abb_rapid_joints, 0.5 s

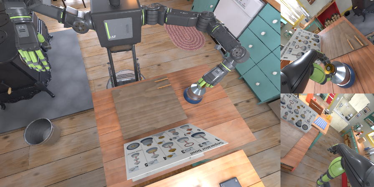R joints 8 121 30 111 -66 79 -146, 369 -324 383, 0 0 -100, 100 0 0, 96, tips 15 -12 123, 21 106 124, 4 106 125, -13 107 122, -28 104 102. L joints 101 64 -97 61 128 -84 -72, 509 426 160, 0 -1 -100, -36 93 -1, 31, tips 16 -23 124, 24 -68 125, 6 -69 125, -10 -43 56, -22 -42 51. Torso joints 400. Base. Camera 825 -18 827, -43 10 -90, 19 98 1
T_ROB_R: MoveAbsJ [7.9,120.5,30.3,111.2,-65.9,78.6,-145.8], vmax, fine, tool0;
T_ROB_R: g_MoveTo 96.0;
T_ROB_R: Set_thumb [14.9,-12.0,123.1];
T_ROB_R: Set_index [21.1,105.6,124.2];
T_ROB_R: Set_middle [3.9,106.3,125.3];
T_ROB_R: Set_ring [-12.5,106.7,121.6];
T_ROB_R: Set_little [-28.2,104.4,102.2];
T_ROB_L: MoveAbsJ [101.4,64.0,-96.7,61.4,128.2,-83.5,-72.3], vmax, fine, tool0;
T_ROB_L: g_MoveTo 30.8;
T_ROB_L: Set_thumb [15.8,-23.0,124.3];
T_ROB_L: Set_index [24.3,-68.5,125.3];
T_ROB_L: Set_middle [6.5,-69.0,125.1];
T_ROB_L: Set_ring [-10.1,-43.3,55.7];
T_ROB_L: Set_little [-21.9,-42.0,51.1];
Set_torso [399.8];
Set_base [0.0,0.0,0.0];

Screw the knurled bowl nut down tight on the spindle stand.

T_ROB_L: MoveAbsJ [104.4,73.3,-98.0,80.0,115.1,-65.9,-38.0], vmax, fine, tool0;
T_ROB_L: g_MoveTo 41.7;
T_ROB_L: Set_thumb [16.4,-16.9,124.7];
T_ROB_L: Set_index [24.6,-73.8,125.6];
T_ROB_L: Set_middle [6.5,-74.2,125.2];
T_ROB_L: Set_ring [-10.0,-42.9,55.6];
T_ROB_L: Set_little [-21.2,-41.1,51.7];
Set_base [0.0,0.1,0.0];
